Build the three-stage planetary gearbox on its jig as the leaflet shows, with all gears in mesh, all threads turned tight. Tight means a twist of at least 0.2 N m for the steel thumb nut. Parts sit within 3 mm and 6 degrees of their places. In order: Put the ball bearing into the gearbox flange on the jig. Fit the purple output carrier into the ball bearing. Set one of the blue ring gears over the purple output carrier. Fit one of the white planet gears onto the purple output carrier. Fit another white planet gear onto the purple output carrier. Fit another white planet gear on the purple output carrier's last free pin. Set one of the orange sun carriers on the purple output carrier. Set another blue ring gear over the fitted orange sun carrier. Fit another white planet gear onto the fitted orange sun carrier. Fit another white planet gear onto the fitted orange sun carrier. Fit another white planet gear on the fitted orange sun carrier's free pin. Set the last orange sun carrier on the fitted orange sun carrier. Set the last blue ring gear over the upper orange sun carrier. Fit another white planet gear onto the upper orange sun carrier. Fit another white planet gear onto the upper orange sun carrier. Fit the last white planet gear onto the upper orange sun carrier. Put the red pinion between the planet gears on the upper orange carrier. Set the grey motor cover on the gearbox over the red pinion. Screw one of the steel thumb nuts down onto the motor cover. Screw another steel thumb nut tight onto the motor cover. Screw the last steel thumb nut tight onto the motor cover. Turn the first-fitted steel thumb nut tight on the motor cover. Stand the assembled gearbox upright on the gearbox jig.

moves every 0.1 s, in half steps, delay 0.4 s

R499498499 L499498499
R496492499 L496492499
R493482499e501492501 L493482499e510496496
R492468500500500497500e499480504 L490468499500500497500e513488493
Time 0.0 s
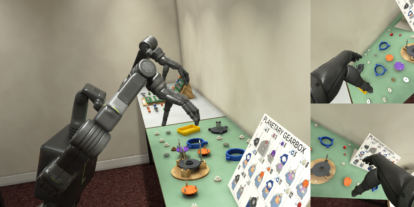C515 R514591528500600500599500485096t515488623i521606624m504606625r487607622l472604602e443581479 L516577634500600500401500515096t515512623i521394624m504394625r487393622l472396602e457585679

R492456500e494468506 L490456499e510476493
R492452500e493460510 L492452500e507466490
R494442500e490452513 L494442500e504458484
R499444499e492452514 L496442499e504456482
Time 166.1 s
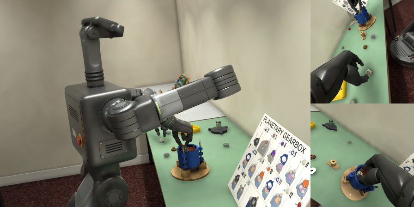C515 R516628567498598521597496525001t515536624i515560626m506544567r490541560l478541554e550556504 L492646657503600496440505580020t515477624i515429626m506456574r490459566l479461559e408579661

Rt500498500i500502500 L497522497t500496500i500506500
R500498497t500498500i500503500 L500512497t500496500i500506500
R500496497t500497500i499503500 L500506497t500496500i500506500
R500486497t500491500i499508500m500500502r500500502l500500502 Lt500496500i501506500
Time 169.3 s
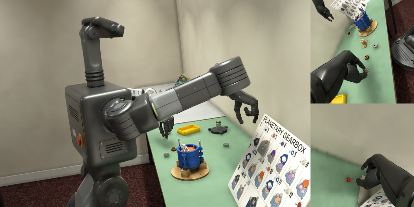C515 R583608558500600500599500484020t515523624i515572626m507544574r490540566l478539559e551547482 L499643639503600497442505581003t515467624i516444626m507455565r489458558l478459552e410580661

R500498497 L539456387500506500500
L540454389500506500500t502491498i501508498
L540454389500506497500
L540456389500506497500e599488484
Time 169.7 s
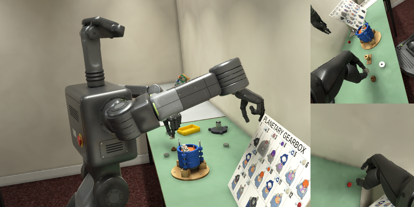C515 R588608560500600500598500480020t515523624i515572626m507544574r490540566l478539559e551548487 L507634617504600497445505583003t515467624i516444626m507455565r489458558l478459552e419580662

L540456386500506497500
L539460387500506500500
L537470392500504500500
L538480400501504499500
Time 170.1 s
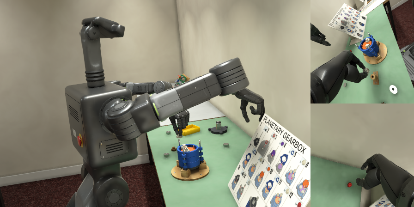C515 R588608560500600500598500480020t515523624i515572626m507544574r490540566l478539559e551548487 L515625595505600497449505586002t516467625i516443626m507455565r489458558l478459552e436581661

L527502423e571496463
Re499496501 L516520449
L507522476499500499500
L501512493
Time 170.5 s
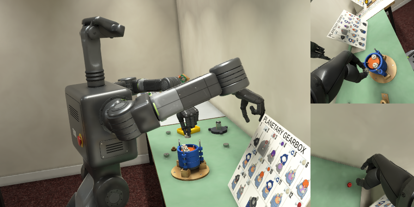C515 R588608560500600500598500480020t515523624i515572626m507544574r490540566l478539559e551548487 L523619573505600498452504588002t516467625i516443627m507455565r489458558l478459552e458578655

L499504501
hold
hold
hold
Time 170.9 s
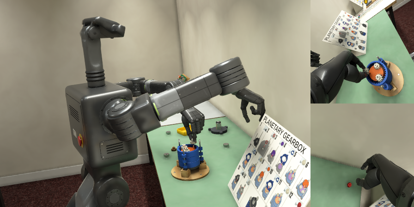C515 R588608560500600500598500480020t515523624i515572626m507544574r490540566l478539559e551547487 L527622563505600498453504588002t516467625i516443627m507455565r489458558l478459552e469578649

hold
hold
R497496500 L497500500
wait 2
R497498500 L497498500
hold
